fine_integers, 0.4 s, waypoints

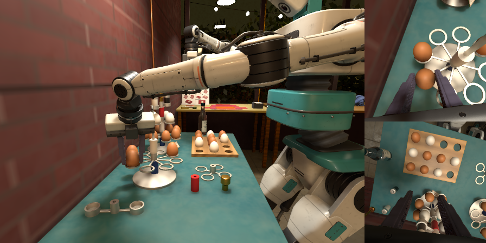R 441 -280 308, 0 0 -100, 0 100 0, 56. L 648 121 94, 12 -40 -91, -95 -30 0, 43. Base. Camera 483 698 339, 1 -98 -21, -100 0 -1
44091,-28003,30807,-1,-31401,75,5647,64845,12132,9417,22908,-16800,5016,4333,0,0,0

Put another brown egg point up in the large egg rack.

44079,-28011,30815,-1,-31403,73,5647,64867,12137,9128,22927,-16789,5026,4029,-9,0,0
